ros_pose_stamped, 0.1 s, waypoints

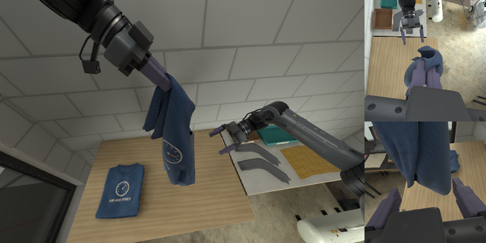R 531 -216 531, -14 88 -46, 99 16 0, 92. L 508 -12 877, -11 -64 -76, -98 18 -1, 6. Base. Head -8 48. Camera 238 -11 1037, 66 -9 -74, -14 -99 0
right_pose: {position: {x: 0.5312, y: -0.2159, z: 0.5307}, orientation: {x: -0.555, y: -0.649, z: -0.336, w: 0.397}}
right_gripper: {position: 0.0917}
left_pose: {position: {x: 0.5081, y: -0.0118, z: 0.8770}, orientation: {x: 0.601, y: -0.719, z: 0.226, w: 0.266}}
left_gripper: {position: 0.0064}
base: {forward: 0.0000, left: 0.0000, turn_left: 0.000}
head: {pan: -0.141, tilt: 0.839}

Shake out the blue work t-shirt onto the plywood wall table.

right_pose: {position: {x: 0.5384, y: -0.2040, z: 0.5361}, orientation: {x: -0.520, y: -0.674, z: -0.318, w: 0.417}}
left_pose: {position: {x: 0.5017, y: -0.0110, z: 0.8759}, orientation: {x: 0.566, y: -0.756, z: 0.198, w: 0.263}}
left_gripper: {position: 0.0070}
head: {pan: -0.142, tilt: 0.842}
